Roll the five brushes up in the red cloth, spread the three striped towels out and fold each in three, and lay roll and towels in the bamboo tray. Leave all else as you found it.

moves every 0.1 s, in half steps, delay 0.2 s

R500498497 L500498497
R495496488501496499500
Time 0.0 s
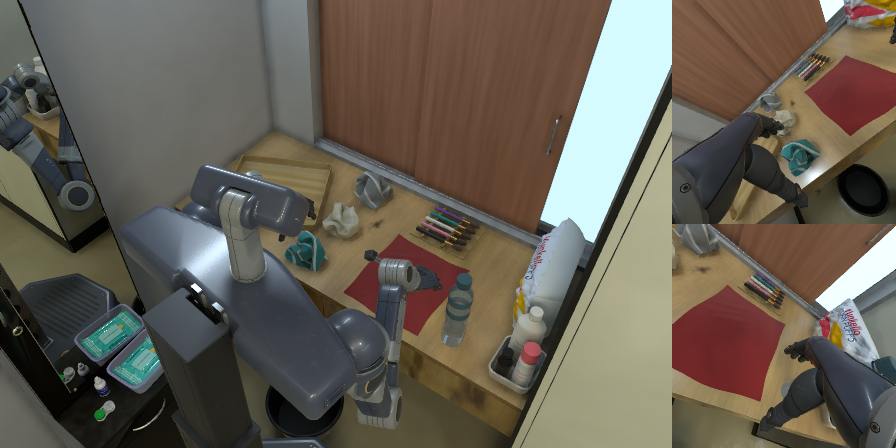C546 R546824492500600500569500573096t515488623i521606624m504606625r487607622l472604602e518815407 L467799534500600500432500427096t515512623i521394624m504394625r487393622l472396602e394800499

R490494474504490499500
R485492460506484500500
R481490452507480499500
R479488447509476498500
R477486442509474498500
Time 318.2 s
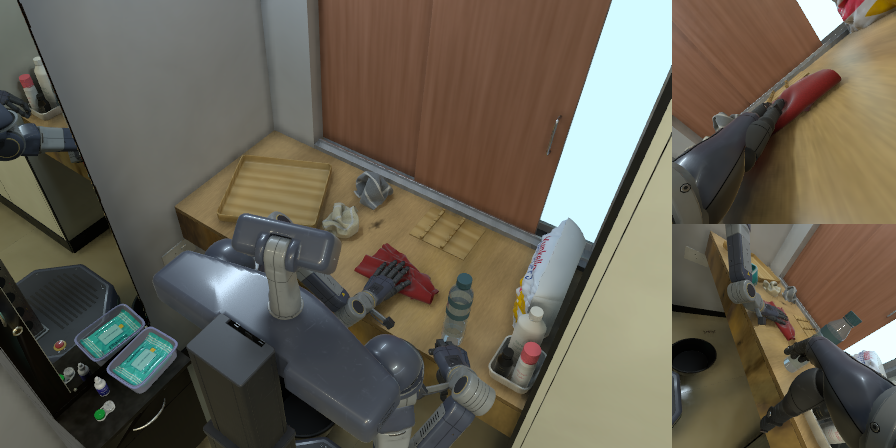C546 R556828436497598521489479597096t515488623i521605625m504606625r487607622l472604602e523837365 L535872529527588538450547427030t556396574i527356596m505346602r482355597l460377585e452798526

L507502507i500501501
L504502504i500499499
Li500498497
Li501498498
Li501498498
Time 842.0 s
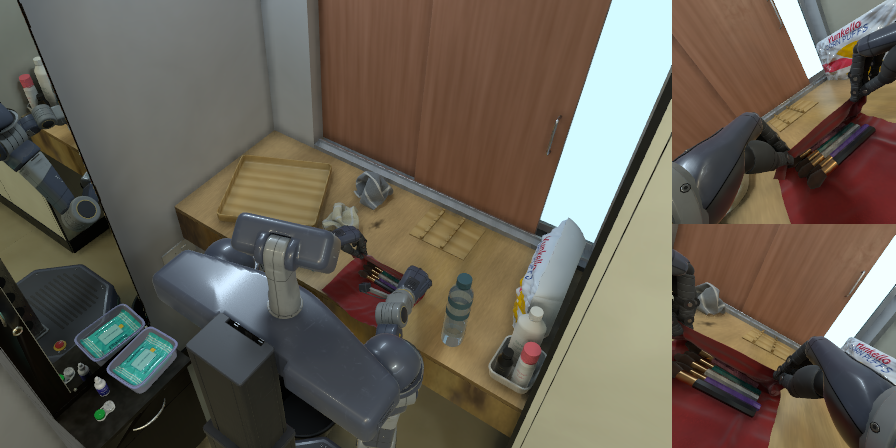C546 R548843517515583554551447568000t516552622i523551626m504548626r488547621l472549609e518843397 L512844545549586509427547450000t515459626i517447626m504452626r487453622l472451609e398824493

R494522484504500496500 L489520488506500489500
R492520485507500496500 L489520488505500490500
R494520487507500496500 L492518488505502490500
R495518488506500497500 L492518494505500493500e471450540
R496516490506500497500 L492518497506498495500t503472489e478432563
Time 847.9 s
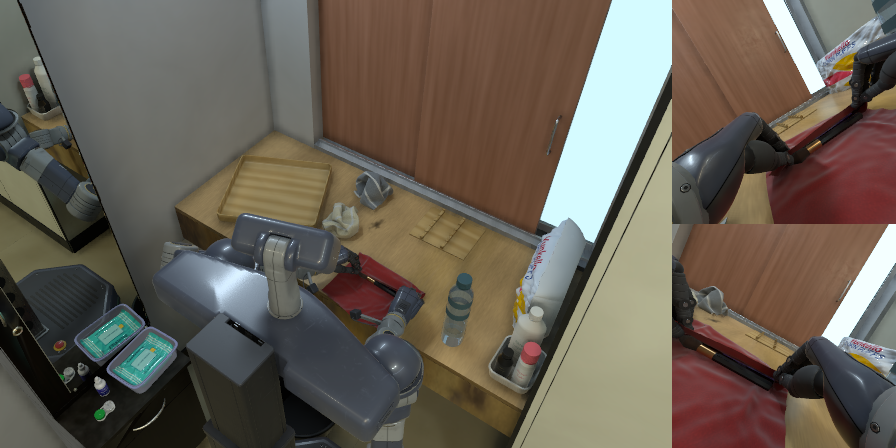C546 R544853512521575563546436562000t516552621i523551626m504548626r488547621l472549609e522843386 L509854540564574517436565458000t515459626i517447626m504452626r487453622l472451609e389803507

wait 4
Le500502497
Le497518481
Le496532469
Le497534467
Le499528472
Le501522477
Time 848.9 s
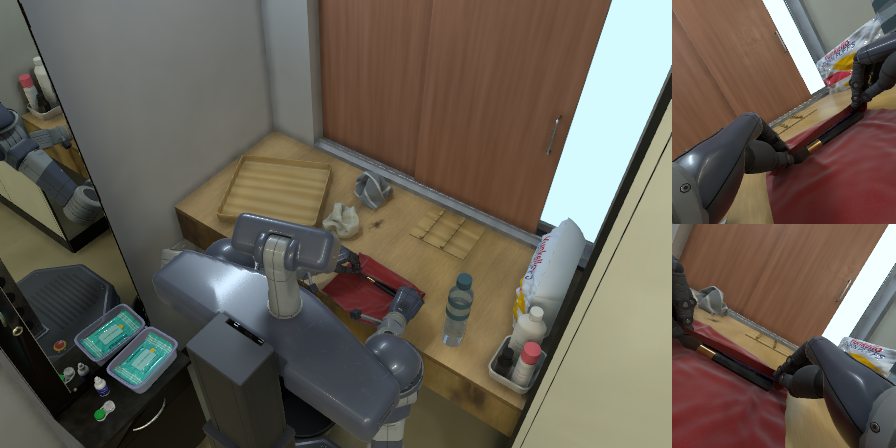C546 R544853512521575563546436562000t516552621i523551626m504548626r488547621l472549609e522843386 L509854541564574517436565458000t515459626i517447626m504452626r487453622l472451609e389807502

Le502518482
Le502514485
Le502512487
Le502510490
Le502510490
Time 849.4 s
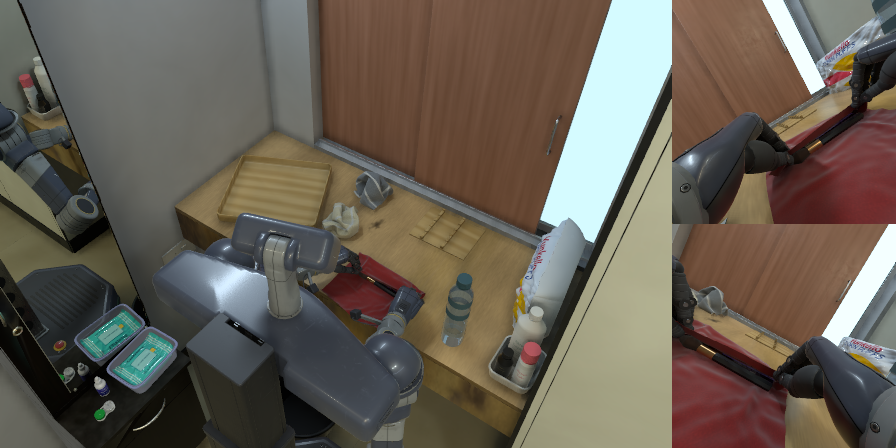C546 R544853512521575563546436562000t516552621i523551626m504548626r488547621l472549609e522843386 L509854541564574517436565458000t515459626i517447626m504452626r487453622l472451609e389814495

Le502510490
hold
Le503508492
hold
Le503510489
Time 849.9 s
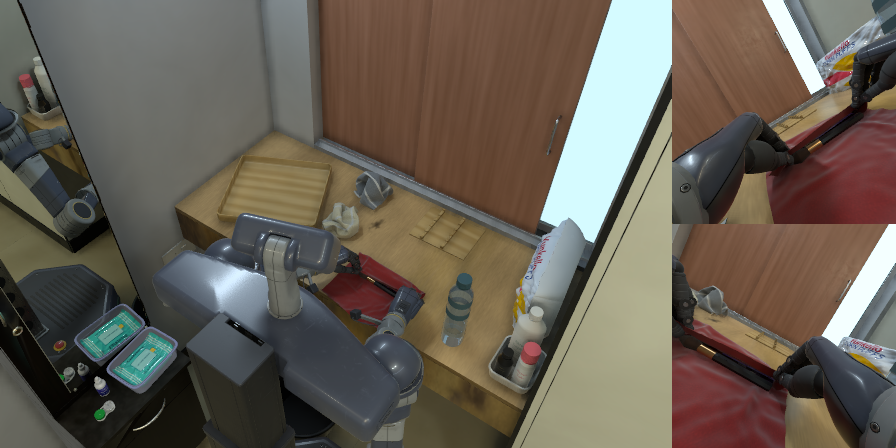C546 R544853512521575563546436562000t516552621i523551626m504548626r488547621l472549609e522843386 L509854541564574517436565458000t515459626i517447626m504452626r487453622l472451609e389817492

hold
Le503508492
Le503510489
L499500501e505512487
Le505512487
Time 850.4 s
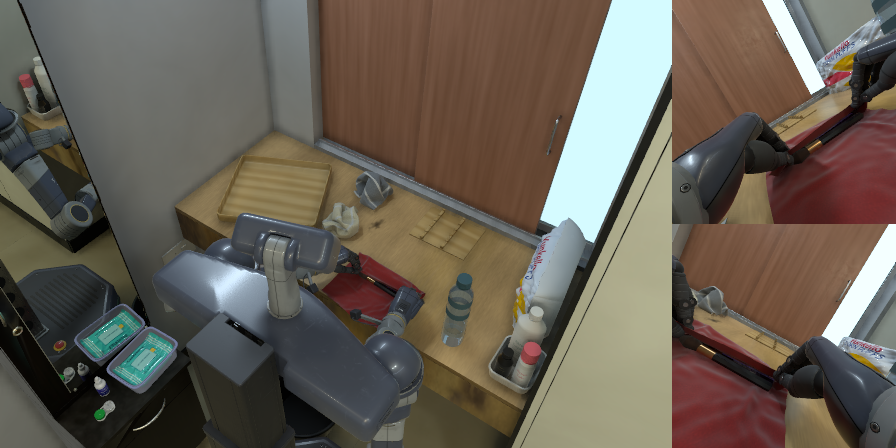C546 R544853512521575563546436562000t516552621i523551626m504548626r488547621l472549609e522843386 L509854541564574517437565458000t515459626i517447626m504452626r487453622l472451609e390819490

Le506512486
L497500500
hold
hold
hold
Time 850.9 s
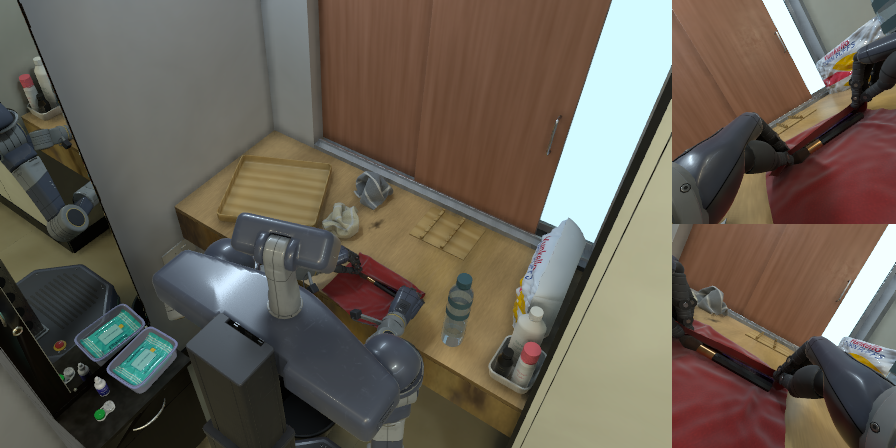C546 R544853512521575563546436562000t516552621i523551626m504549626r488547621l472549609e522843386 L509854541564574518437565458000t515459626i517447626m504452626r487453622l472451609e391822487

hold
hold
hold
hold
hold
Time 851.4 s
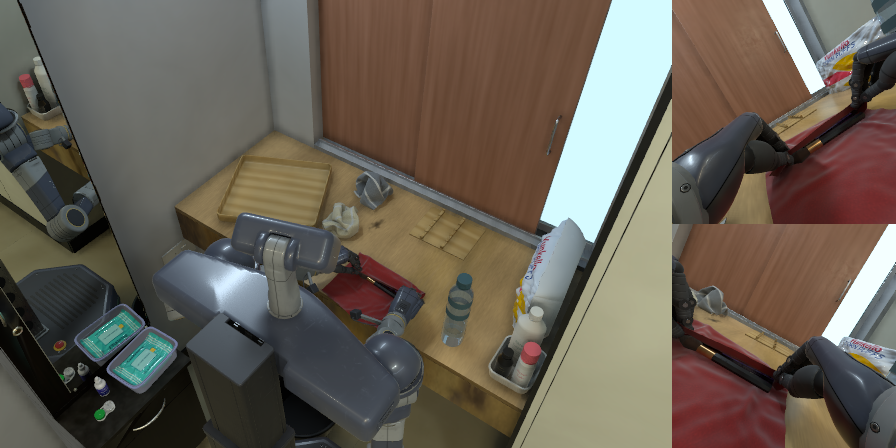C546 R544853512521575562546436562000t516552621i523551626m504549626r488547621l472549609e522843386 L509854541564574517437565458000t515459626i517447626m504452626r487453622l472451609e391822487

hold
hold
hold
hold
hold
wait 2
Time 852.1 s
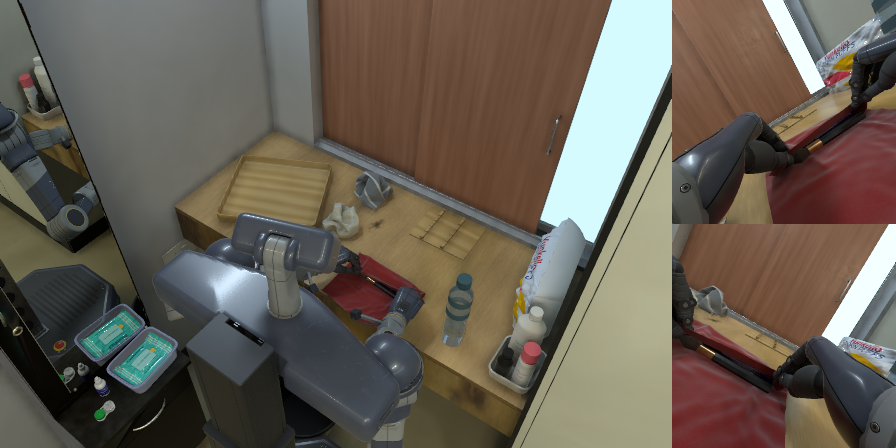C546 R544853512521575562546436562000t516552621i523551626m504549626r488547621l472549609e522843386 L509854541564574517437565458000t515459626i517447626m504452626r487453622l472451609e391822487

hold
hold
hold
hold
hold
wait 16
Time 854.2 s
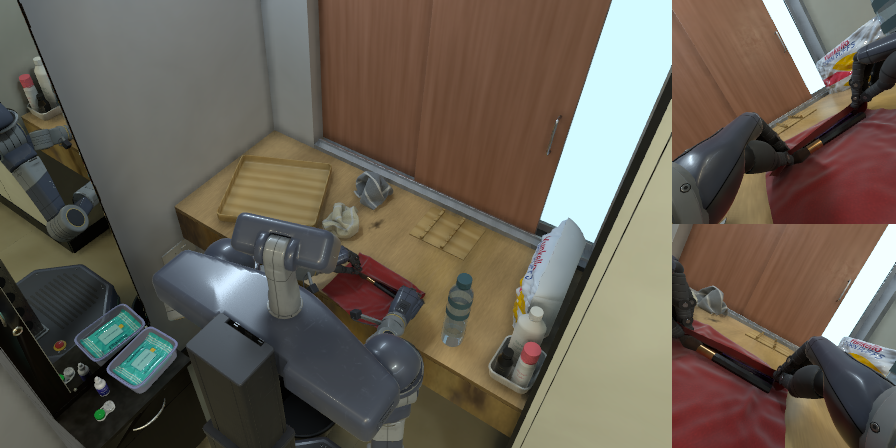C546 R544853512521575562546436562000t516552621i523551626m504549626r488547621l472549609e522843386 L509854541564574517437565458000t515459626i517447626m504452626r487453622l472451609e391822487

hold
hold
hold
hold
hold
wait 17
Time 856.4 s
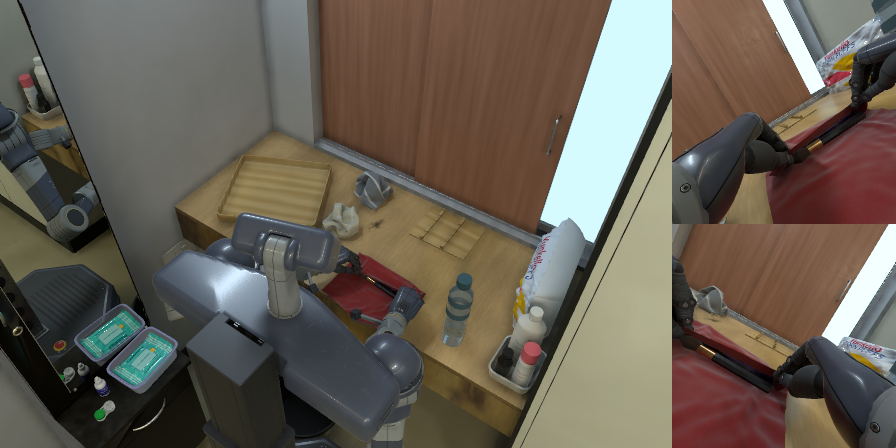C546 R544853512521575562546436562000t516552621i523551626m504549626r488547621l472549609e522843386 L509854541564574517437565458000t515459626i517447626m504452626r487453622l472451609e391822487

hold
hold
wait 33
R502500496 L497498500
R502502496t501505497i497491497m500497497r499504501l499504500 L497496500t502479492i503514495m500502498r500497500l499496500
R499500496t500489502i498504500m500510500r499511501l498513501 L497496500t501497497i503501498m500490500r500489501l498487501
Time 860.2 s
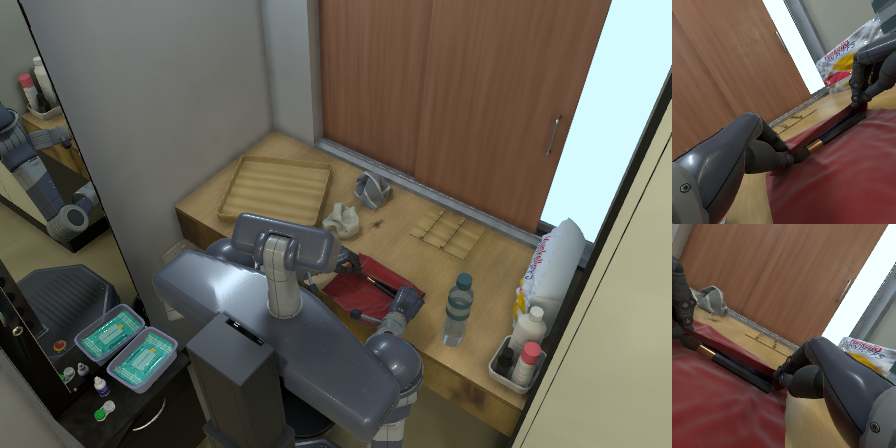C546 R544854512521575562546436562000t516552621i523551626m504549626r488547621l472549609e522843386 L509854540564574517437565458000t515459626i517447626m504452626r487453622l472451609e391822487

R499498496t500480502i499511499m500516500r500520501l500518500 L497496500t500511498i503488500m500484500r500478502l499482501
R499496496t500473504i499518500m501521502l501517500 L496494498t499517499i501486500m500481500r500485500l500483500
R499494496t500468505i499517499m501521501r501508499 L497494497t499519499i501485499r501492499l501491499
R497494497t499480502i499511499r500506499l501506499 L500496494t499510500i501493499r500496499l501495499
R497496497t500494500i499503499m500502498 L500496494t500503500i501499499
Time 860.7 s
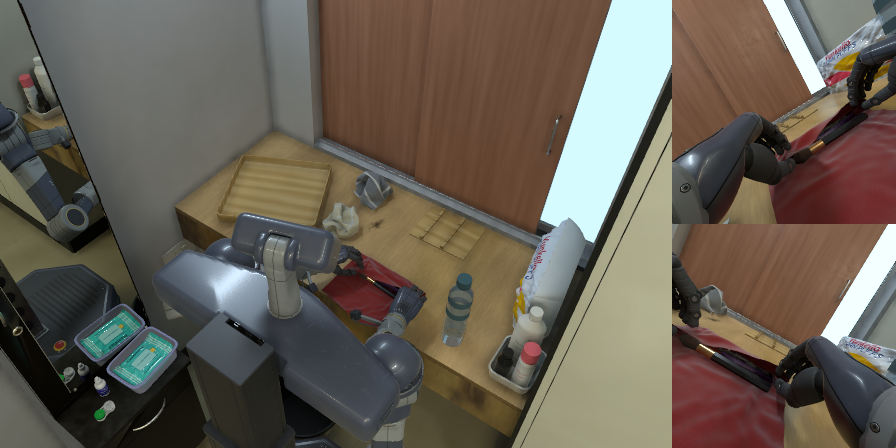C546 R544853511521575562546436561023t515529624i522566626m504568627r487566622l472569610e522843385 L508853541564574518437565458024t515472624i521433626m504433625r487434622l471432610e390821487

Ri499500500m500498500 Li500501500l501498500
R496498496t500502500 L499496496t500499500
R492494488t500502500 L493494490
R488490481 L488490481
R486488478 L486488478
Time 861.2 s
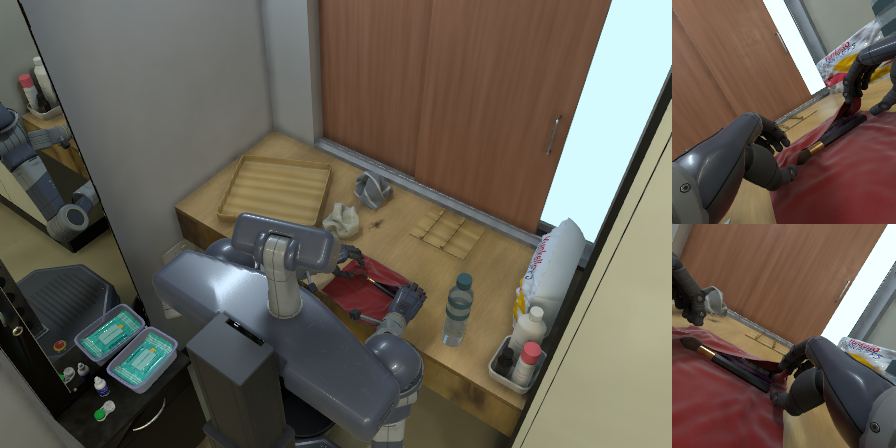C546 R543853511521575562546436562031t515523624i521570626m504569625r487570621l472572609e522842385 L508853540564574518437565458029t515475624i521431625m504431625r487431622l473429609e390820487

R487490480 L486488478
R487498482499504499500 L484494482501504501500
R484504485494508497500 L481502485503506506500
R484506485493508495500 L479506486504506507500e485490492
R482504484494508497500 L478506485505506506500e487494485
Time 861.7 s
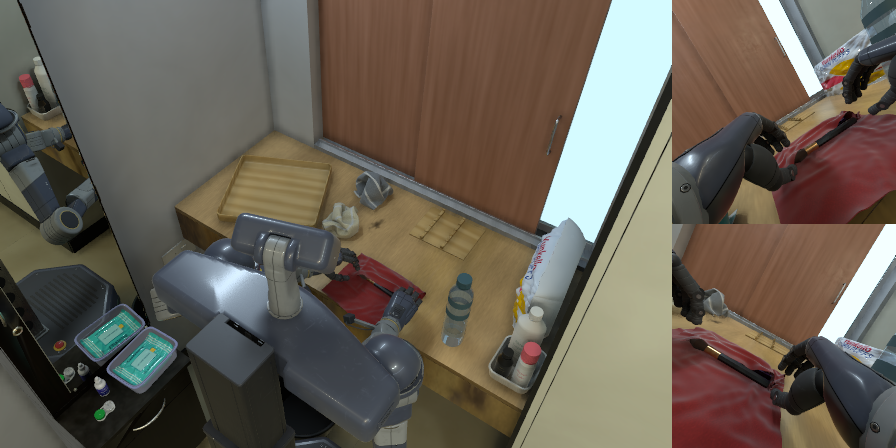C546 R539851506524576560547437561030t515524624i521570626m504569625r487570621l472572609e524842381 L503851535563575517435564460029t515475624i521432625m504431625r487431622l473429609e384817484

R484506482494510497500 L480506483505508506500e486490488
R485506484493508495500 L481506485505508506500
R489508488494504497500 L488508489
R495510491 L493510493501504501500
R496512493499502499500 L497512494501504501500
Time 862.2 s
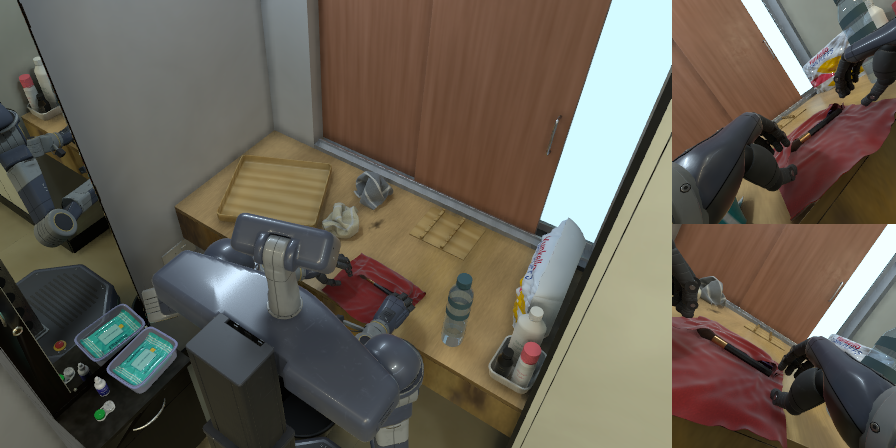C546 R535853502531578554549438561030t515524624i521570626m504569625r487570621l472572609e525842381 L498853531561578517429562466029t515475624i521432625m504431625r487431622l473429609e381815480

R496510493 L496512496501502501500
R497506494
hold
R497502494t499498501 L497502494
R496500493t499497501 L495502491
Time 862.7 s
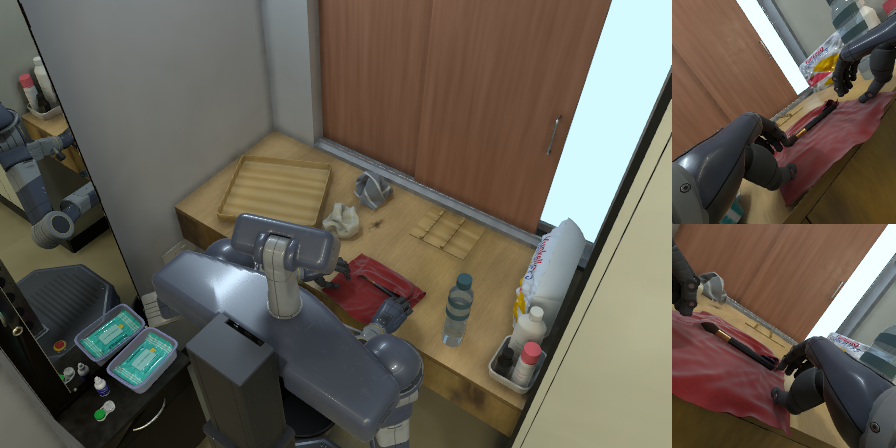C546 R534855501531578554549438561028t516527624i521570626m504569625r487570621l472572609e525842381 L497855531560578517428562468027t515473624i521432625m504431625r487431622l473429609e381816478

R495500491t499495501 L495500488t499504501
R495500491 L494500487
R495500491t499494501 L492500488t500505502
R495500491 L493500490t500506502e493494495
R495500491t499493501 L493500490t500507501e491488502
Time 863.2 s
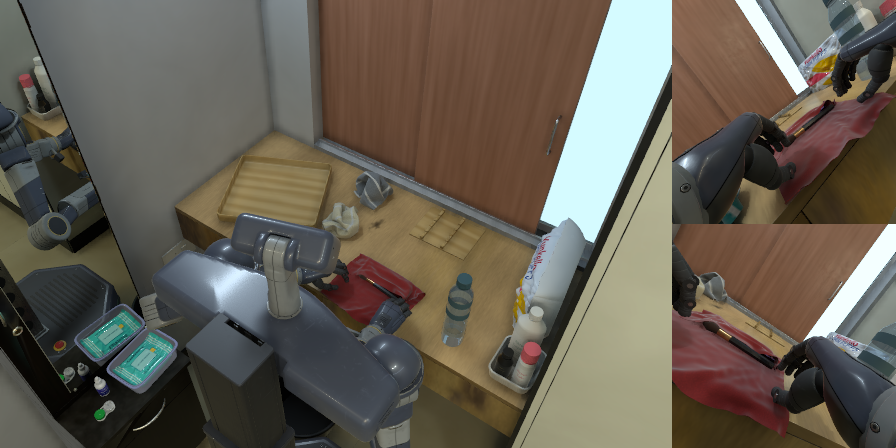C546 R533855499532578553549438561027t515527624i521570626m504569625r487570621l472572609e526841380 L495856528560578517428562468025t515471624i521432625m504431625r487431622l473429609e380816475

R495500491t499493501e510500499 L495500488t500508501e490486504
R493502493t499492501 L493500490e490486504
R493502493 L492502488t501508501e491486505
R495502491t499492501 L492502488e491486505
R495502491 L493502490t501509501e491488505
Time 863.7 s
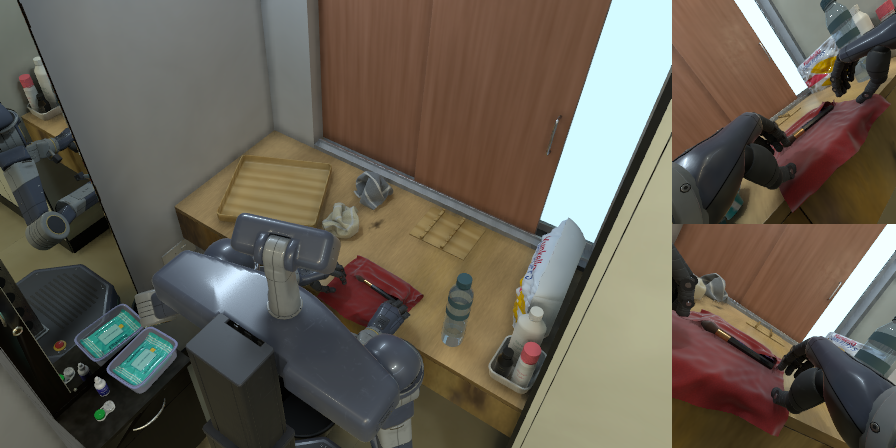C546 R532855497532578554549438561028t515526624i521570626m504569625r487570621l472572609e528841379 L493855526560578516428562468026t515472624i521432625m504431625r487431622l473429609e378812476

R496498493t499491501 L496496493
R497492494 L497490494t500509501
R499488496 L499486496t500508501
R497488497 L500486497
Rt501499500 L500490497t500498500
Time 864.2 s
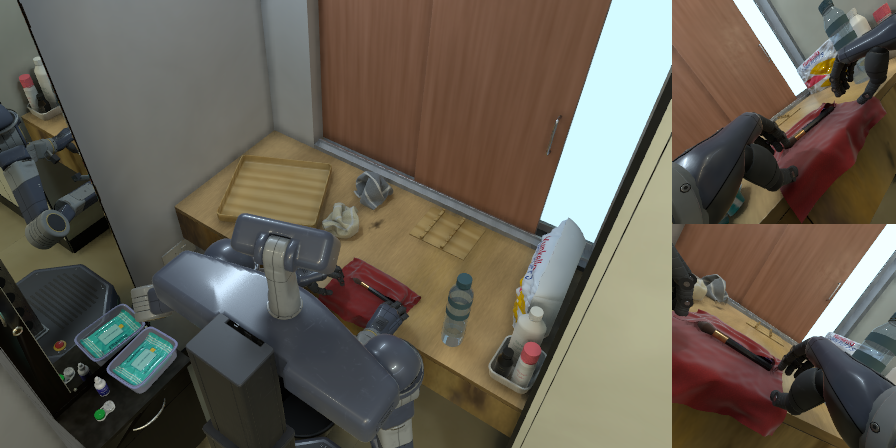C546 R531854496531579553549438562035t514520625i521570626m504569625r487570621l472572609e528841378 L492854524560578516428562468034t515480625i521432625m504431625r487431622l473429609e375809477

R500496497t501505499 Lt500494499
Rt501506499 L500498497
Lt500496499
hold
hold
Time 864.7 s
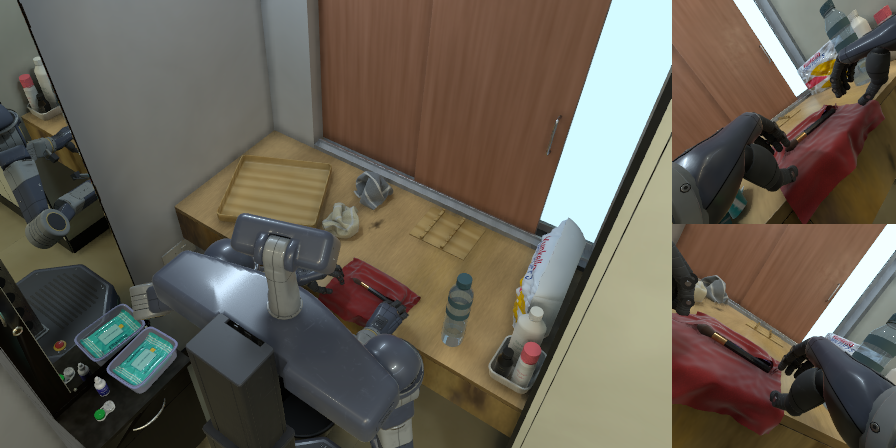C546 R531853496531578553549438562031t515524624i521570626m504569625r487570621l472572609e528841378 L492853524560578516428562468029t516475624i521432625m504431625r487431622l473429609e375809477

Rt500501500
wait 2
R493500490503504494500t500498500i500502500m500502500r500502500l500502500 L492500488503508494500t499502500i500497500m500497500r500497500l500497500e494486505
R485500481508506488500t500490500i500510500m500510500r500510500l501508500 L485500481509516489500t499509500i500490500m500490500r500490500l500490500e488478508
R480500478511504485500t500488500i500512500m500513500r500512500l500512500 L481500479511516488500e490480504
R479498476511504485500t500490500 L480500478509518486500t500507500e491484502
R480500475511504485500 L480500475509520483500e494486505
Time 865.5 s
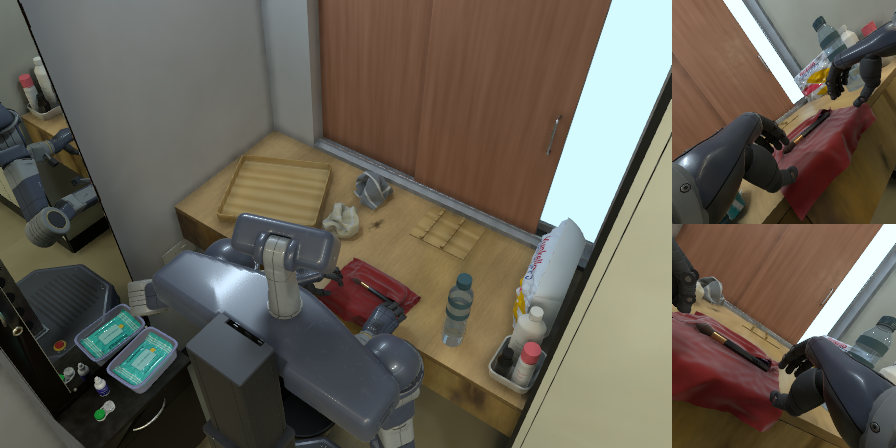C546 R529853493538574555547433558041t515519624i521575626m504575626r487576621l473577609e529841378 L490853522565574515429567476039t515480624i521426625m504426625r487425622l473423610e374806478

R481504476511506485500l500502500 L481504476511518485500e497488511
R484508479512504486500 L484508479508514485500e500496508
R485510484513502488500 L487510482504506483500e503506500
R488512484513500488500 L488514484502502485500e504512496
R490514482515500489500 L487516485502500485500e506512497
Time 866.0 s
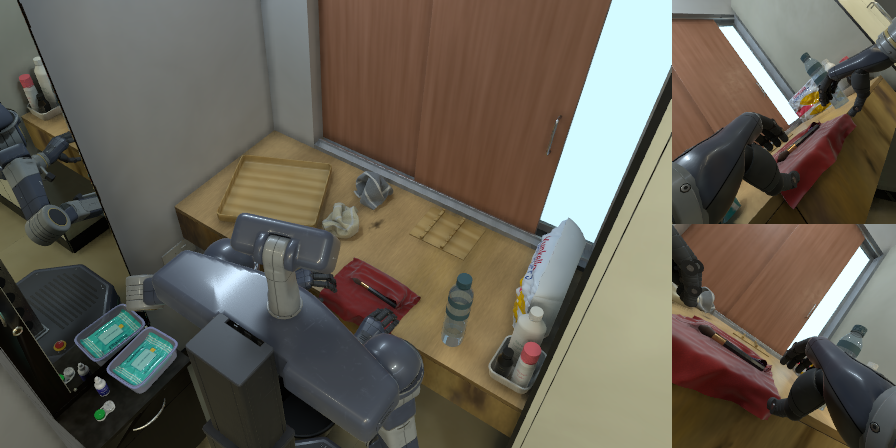C546 R524854488549562561539421548056t515512624i521582626m504582626r487582621l472585609e532840377 L485854516577563510438578492048t515485624i521422625m504422625r487421622l473419609e373803479

R491516484515500489500 L488518487502500485500e509516498
R492516488515500489500 L492518488502500485500e513522496
R495518491509500492500 L496518493501500489500e513518502
R499522496 L499518496e509510510
R503524500 L501520499e509508510
